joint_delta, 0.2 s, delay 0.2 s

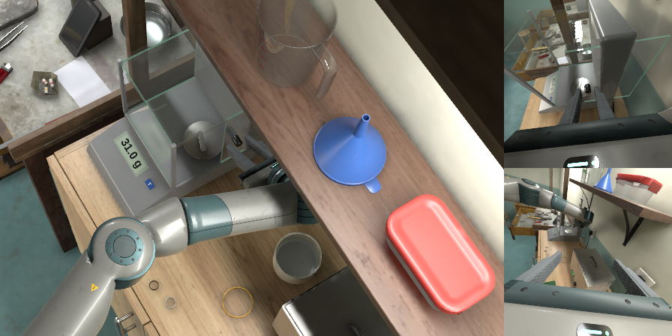R joints 53 28 -24 125 -109 77 -2, 604 -38 401, 45 81 -37, 89 -43 14, 128. L joints 88 32 -100 49 -132 96 108, 785 571 199, 0 77 -64, 100 0 0, 30. Torso joints 723. Camera 340 70 1720, 27 27 -92, 84 -53 9

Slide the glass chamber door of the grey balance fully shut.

L500501500494500496495500
